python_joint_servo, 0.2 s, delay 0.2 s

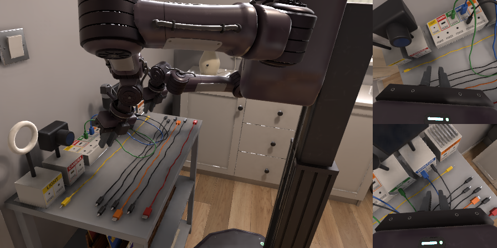R joints 11 21 -35 103 47 -91 22, 516 -215 101, 36 -23 -91, -55 -84 0, 18. L joints 95 33 -120 106 -54 -28 129, 523 130 129, 45 1 -89, -44 -87 -23, 18. Torso joints 785. Base. Camera 125 759 567, 19 -87 -45, -97 -24 5
right.servo_j([0.191, 0.370, -0.602, 1.805, 0.813, -1.581, 0.383])
right.gripper.move(0.018)
left.servo_j([1.665, 0.584, -2.089, 1.855, -0.941, -0.493, 2.243])
left.gripper.move(0.018)
torso.move(0.785)
base.move(0.000, 0.000, 0.000)

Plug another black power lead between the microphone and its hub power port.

right.servo_j([0.239, 0.492, -0.677, 1.771, 0.939, -1.688, 0.618])
left.servo_j([1.689, 0.487, -2.155, 1.718, -1.138, -0.270, 1.941])
